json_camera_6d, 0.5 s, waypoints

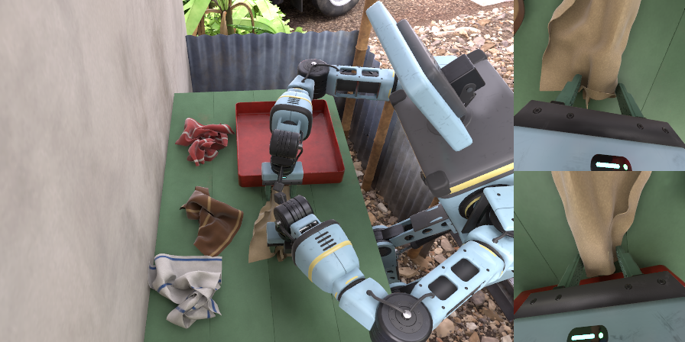R 68 73 1242, -2 69 72, -100 2 -5, 59. L 78 203 1120, -2 50 86, 100 -3 4, 64. Base. Camera 974, 0 -68 -73
{"right": {"position": [0.068, 0.073, 1.242], "rotation": [0.054, 0.725, -0.687, -0.998, 0.025, -0.052], "gripper": 0.059}, "left": {"position": [0.078, 0.203, 1.120], "rotation": [-0.049, -0.863, 0.503, 0.999, -0.033, 0.041], "gripper": 0.064}, "base": [0.000, 0.000, 0.000]}

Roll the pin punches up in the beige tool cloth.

{"right": {"position": [0.069, 0.075, 1.245], "rotation": [0.056, 0.725, -0.687, -0.998, 0.032, -0.047], "gripper": 0.052}, "left": {"position": [0.078, 0.203, 1.122], "rotation": [-0.051, -0.863, 0.503, 0.999, -0.039, 0.034], "gripper": 0.057}, "base": [0.000, 0.000, 0.000]}
